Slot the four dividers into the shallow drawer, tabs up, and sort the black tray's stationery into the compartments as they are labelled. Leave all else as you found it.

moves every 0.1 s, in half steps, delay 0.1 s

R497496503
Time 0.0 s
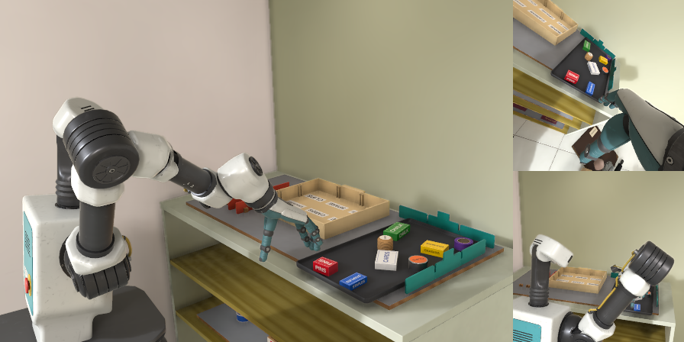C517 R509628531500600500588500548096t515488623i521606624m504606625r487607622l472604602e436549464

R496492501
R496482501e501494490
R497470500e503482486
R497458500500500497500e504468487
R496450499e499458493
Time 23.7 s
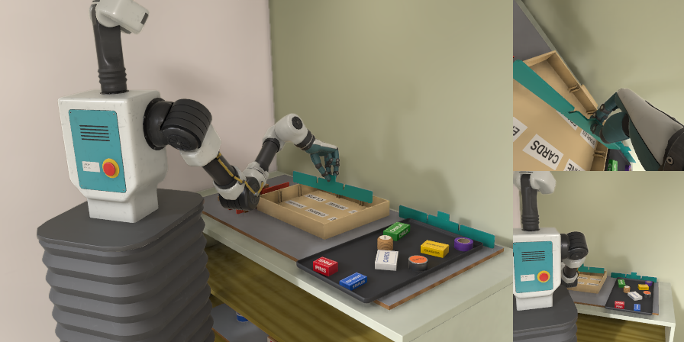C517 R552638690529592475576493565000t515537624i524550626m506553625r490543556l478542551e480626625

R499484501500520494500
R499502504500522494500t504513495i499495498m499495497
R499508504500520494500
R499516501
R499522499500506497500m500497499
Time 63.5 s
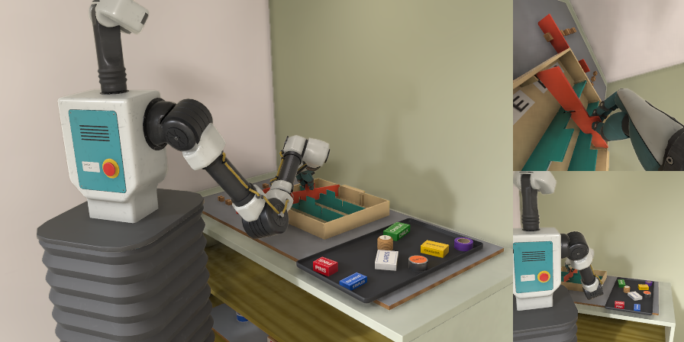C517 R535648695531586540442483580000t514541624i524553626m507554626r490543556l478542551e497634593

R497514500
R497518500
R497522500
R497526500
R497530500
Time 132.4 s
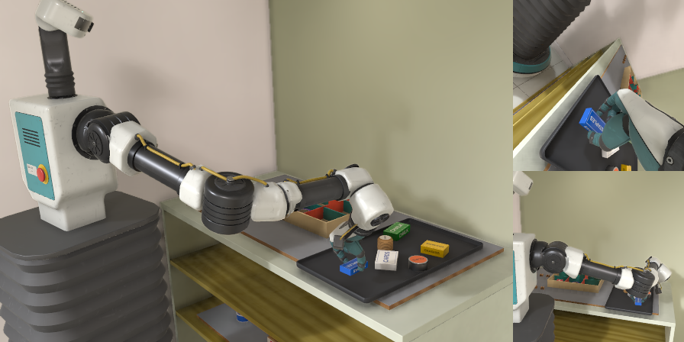C517 R549649558528593523436500577017t515522624i515566625m507544566r490540559l479540553e480586506

R496468501
hold
Rm500501498r499501499l500501499
hold
hold
Rr500501499l500501499 B503501500
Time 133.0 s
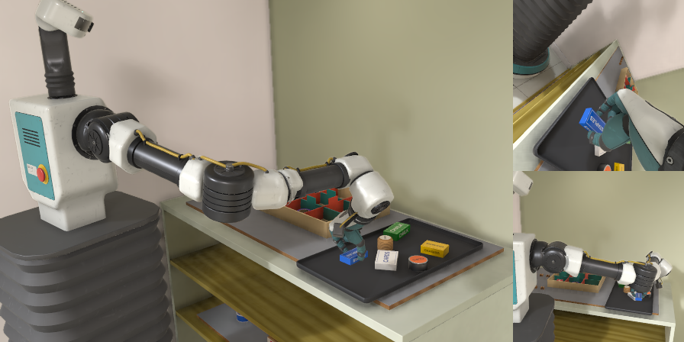C517 R549645558527593523436500577018t515522624i515566625m507545563r490541557l478541552e480583505

B511504500
B522508500
B532511500
B541514501
B544515501
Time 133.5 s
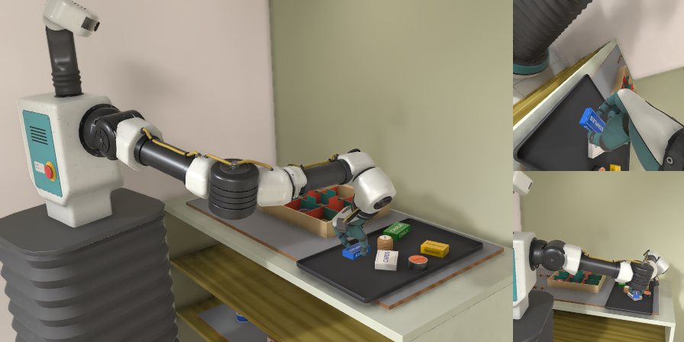C517 R553645569528593523436500577018t515522624i515566625m507545563r490542556l478542551e486584517

B543514500
B537512500
B528510500
B517506500
hold
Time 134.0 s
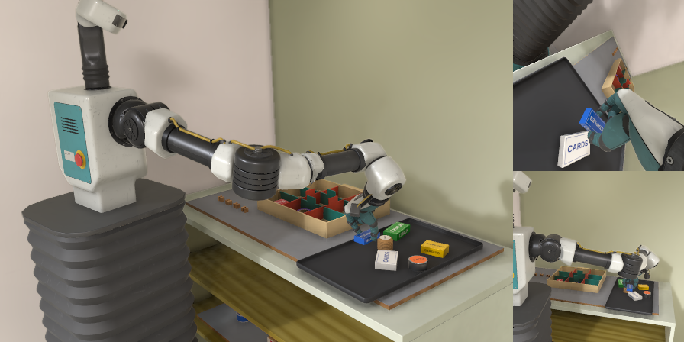C517 R562645587527593523436500577018t515522624i515566625m507545563r490542556l478542551e493583531

hold
hold
hold
hold
hold
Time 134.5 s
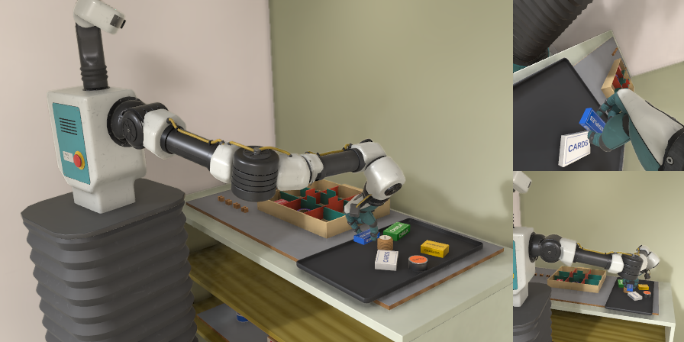C517 R561645586527593523436500577018t515522624i515566625m507545563r490542556l478542551e493583533

hold
hold
hold
R499496524500504500500
R505496552500510500500
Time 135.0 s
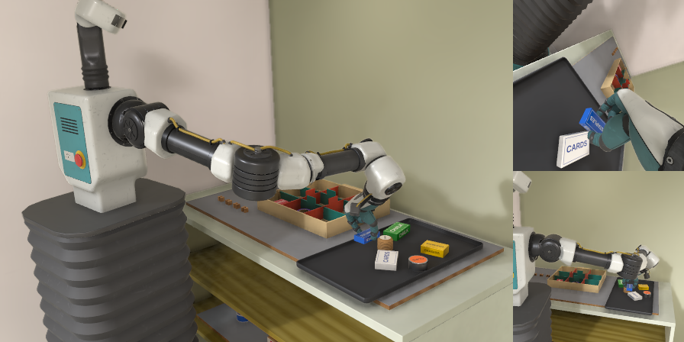C517 R562645587528593523436500577018t515522624i515566625m507545563r490542556l478542551e493584533

R511496589500516500500
R515496607500520500500
R518496621500522500500
R519496620499522499500
R519496623500522497500
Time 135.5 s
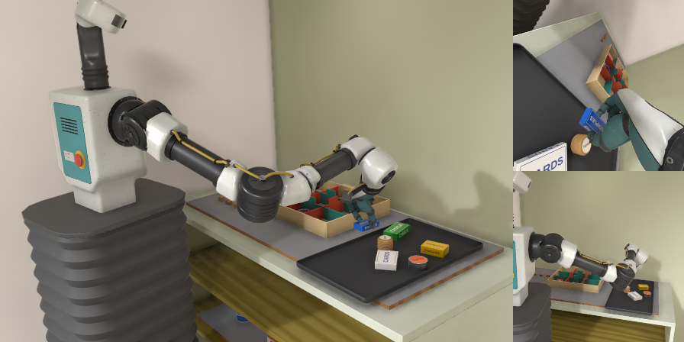C517 R566645611530594518449500586018t515522624i515566625m507545563r490542556l478542551e495604549

R518496621500522497500
R519496620501522499500
R518496619500522500500
R518498619499522499500
R518498619499522499500
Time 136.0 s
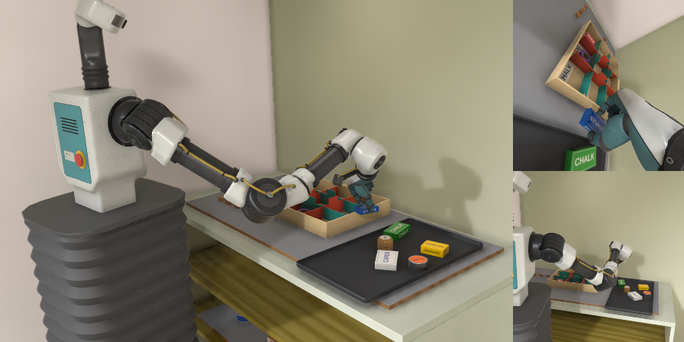C517 R571645640533594513465499594018t515522624i515566625m507545563r490542556l478542551e496615580

R518496619500522497500
R518496619500522497500
R518496616500522497500
R516496609499522499500
R513496586499518499500
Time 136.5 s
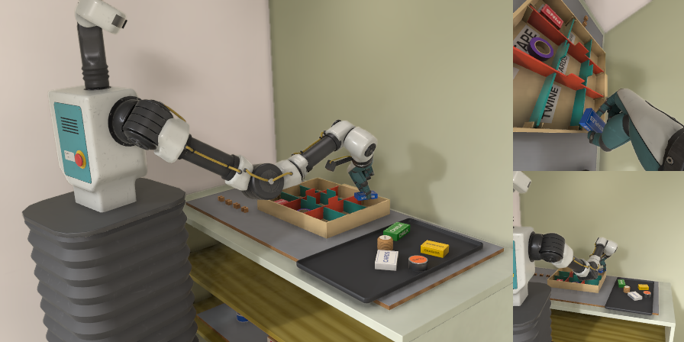C517 R576645668535594506482500598018t515522624i515566625m507545563r490542556l478542551e495609609

R509498562500512497500
R504500530500506497500
hold
hold
R497496497
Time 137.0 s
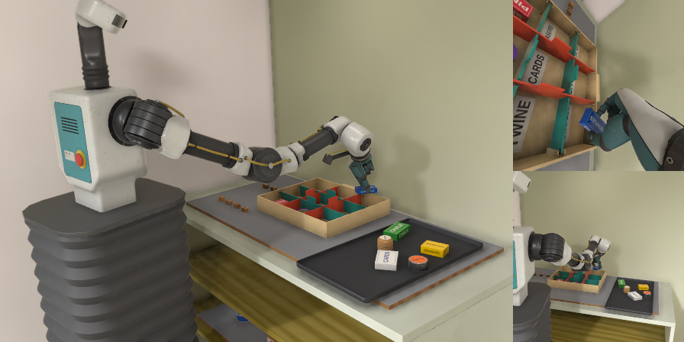C517 R578645676535593504488500599018t515522624i515566625m507545563r490542556l478542551e495604617

hold
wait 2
R500500497500500497500
R504508493
R504528493
R500546497
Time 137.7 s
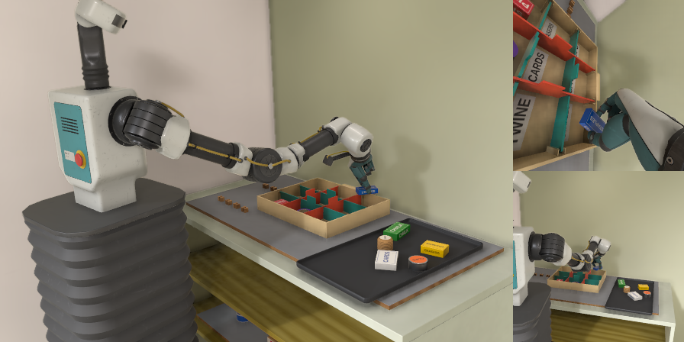C517 R579646676537593504488500599018t515522624i515566625m507545562r490542556l478542551e495604617

R497562500
R496564501
R496552499
R494534500
R496516499
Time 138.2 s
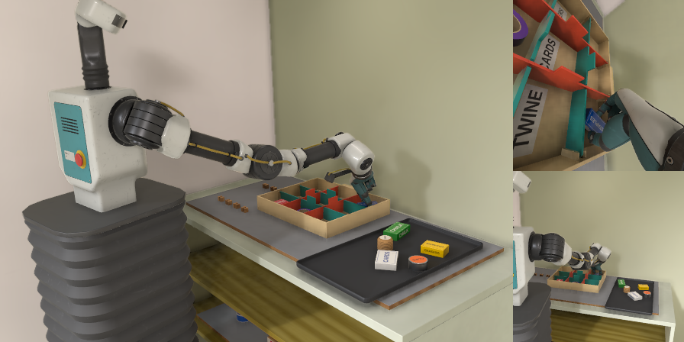C517 R579661676536593504488500599018t515522624i515566625m507545563r490542556l478542551e495601619

hold
hold
hold
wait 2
R494494497
hold
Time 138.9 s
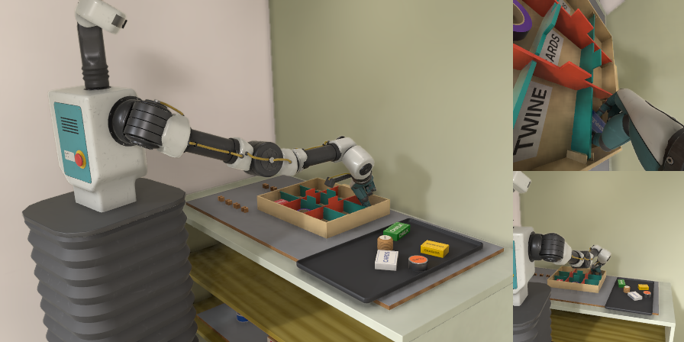C517 R579662676537593504488500599018t515523624i515566625m507545562r490542556l478542551e496601619

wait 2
Rt501510498i501492498r500501500
R494494500t500503500i500497500
Rt500499500i500501500r500499500
Rt500497500i500503500r500499500
Rt500495500i500505500
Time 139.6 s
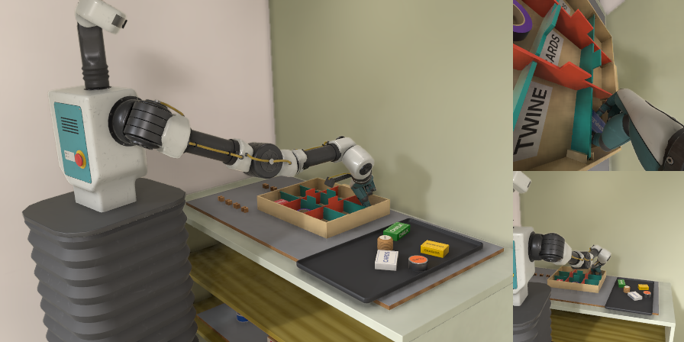C517 R579662676537593504488500599019t515522624i515567626m507545562r490543556l478542551e495601619

Rt500495500i500508500m500499505r500499504l500498503
Rt500498500i500506500m500498507l500499503
Rt500501500i500503500m499499509r500499507l501498506
Rl500500504
Rt500501500m500501504r500500504l500500503
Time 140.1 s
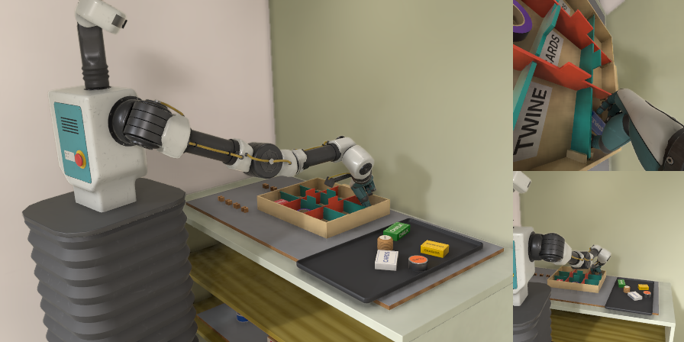C517 R579662676537593504488500599026t515518624i515575626m506543571r490540562l478540556e495601619

R496490499m500501502r500500502l500500502
R494468497m500500502r500500502
R494440497
R496408496m500500501
R500392492500502500500l501499501
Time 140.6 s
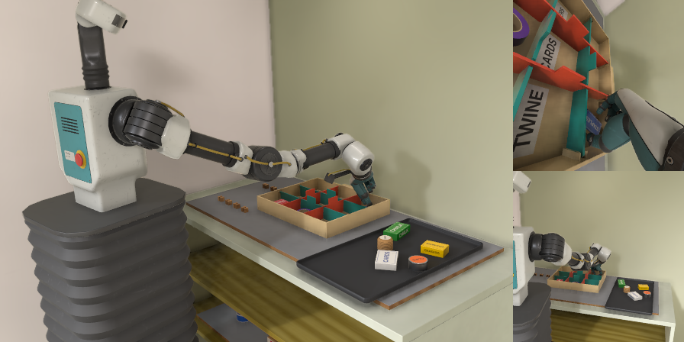C517 R579655676537593504488500599026t515518624i515576626m506543574r490540565l478540558e495604617

R511414463500516497500
R524450431499530496500
R532486405499542496500
R536494401500544494500
R536500401500544494500
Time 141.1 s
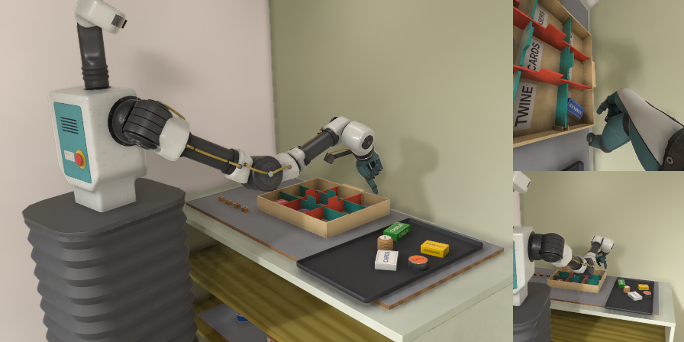C517 R584642662539592496508501600026t515518624i515576626m506543574r490540566l479539559e495611607

R537500402500542494500
R539502398499542496500
R540502391499540496500
R542502387497534494500
R543502385497528494500
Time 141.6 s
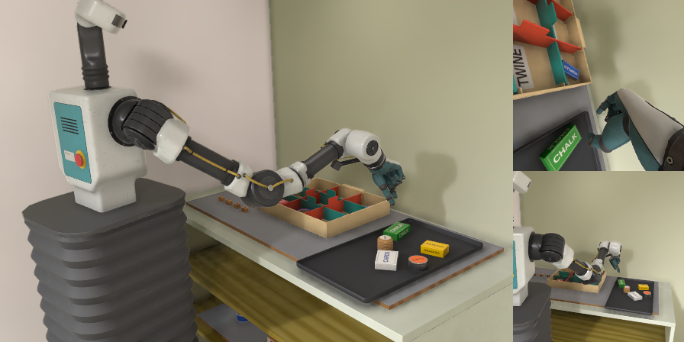C517 R594643637538591482541500591026t515518624i515576626m506543574r490540566l479539559e496615593

R542502384497524494500
R542500384497520494500
R542500387497518494500
R539500392497516494500
R530500412497514497500
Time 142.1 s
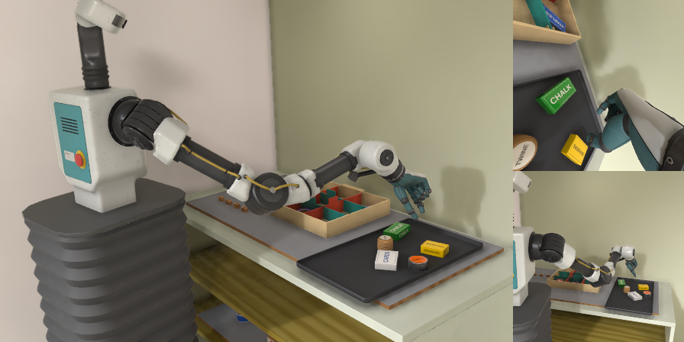C517 R604644611538589474556500583026t515518624i515576626m506543574r490540566l479539559e498612581

R521498436497510497500
R511496466
hold
hold
hold
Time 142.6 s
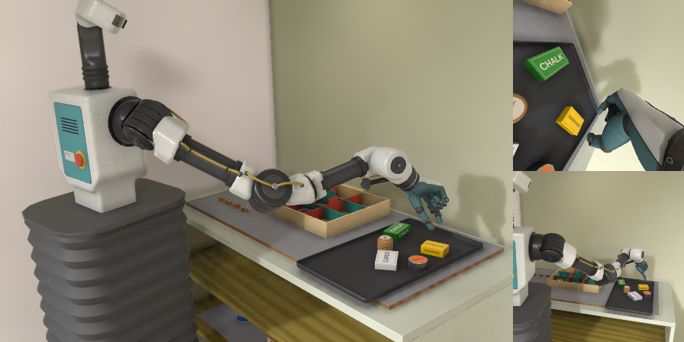C517 R610645597538588470562500579026t515518624i515576626m506543574r490540566l479539559e500609577

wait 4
R496496501
hold
hold
hold
R496516501t500493500i500506500
R494538500
R494558500
R494560500
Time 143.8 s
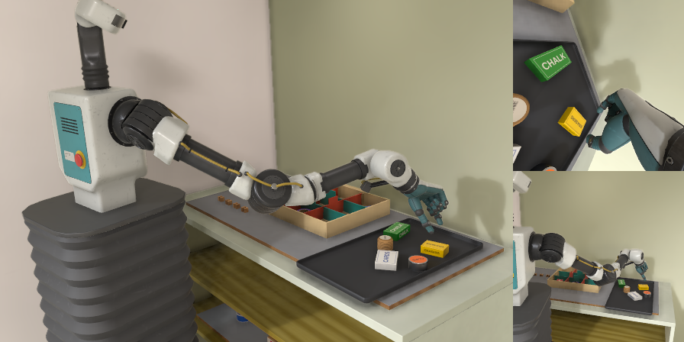C517 R609649598538588470562500579034t515513624i515581626m506544574r490540566l479539559e499611578

R494556500
R493542501
R494522500
hold
hold
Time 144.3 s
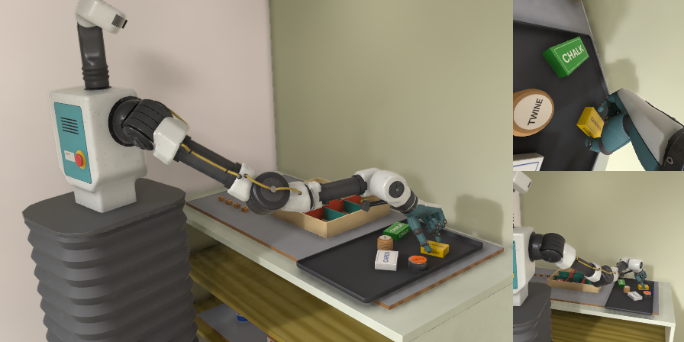C517 R609661598538588470562500579036t515512624i515581626m506544574r490540566l479539559e498612580

R494496500
hold
Rt500507500i500495500
hold
Ri500495500
Rt500504500i500494500
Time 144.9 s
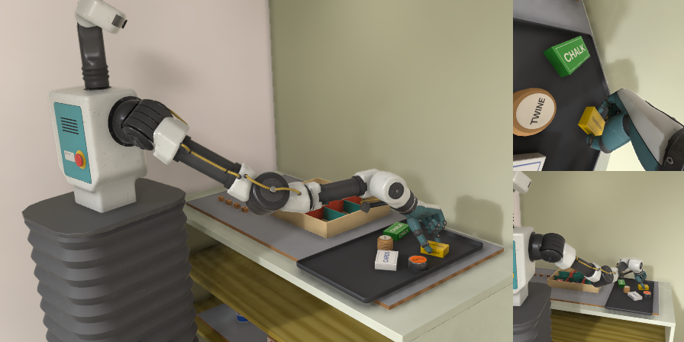C517 R609661598538588470562500579027t515518624i515577626m506544574r490540566l479539559e498612580

Rt500503500i500494500
Rt500504500i500494500
Rt500501500i500497500
Rt500506499i500494499m500500499r500500499l500500499
Rt501510498i501489497m500500497r500500497l500500497
Rt501512498i502488497
R497480500t501513498i502487497m500500497r500500497
